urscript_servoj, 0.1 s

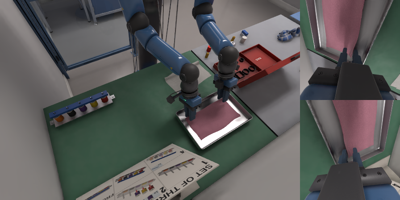R joints -23 21 68 -4 -66 -79, 609 -3 872, 38 9 -92, 90 21 39, 20. L joints -6 7 88 -8 -73 -70, 561 196 871, 38 9 -92, -90 -21 -39, 20. Torso joints 780. Base. Camera 869 -288 1530, -50 16 -85, 28 96 2
servoj([-0.4085, 0.3731, 1.1809, -0.0749, -1.1599, -1.3768]) # right
rq_move(200) # right
servoj([-0.1011, 0.1145, 1.5381, -0.1331, -1.2762, -1.2222]) # left
rq_move(200) # left
set_torso([0.780])
set_base([0.000, 0.000, 0.0000])

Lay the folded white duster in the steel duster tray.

servoj([-0.4128, 0.3246, 1.3515, -0.0681, -1.2987, -1.3825]) # right
rq_move(192) # right
servoj([-0.1042, 0.0765, 1.6801, -0.1176, -1.3856, -1.2407]) # left
rq_move(192) # left
set_base([0.000, 0.000, 0.0001])
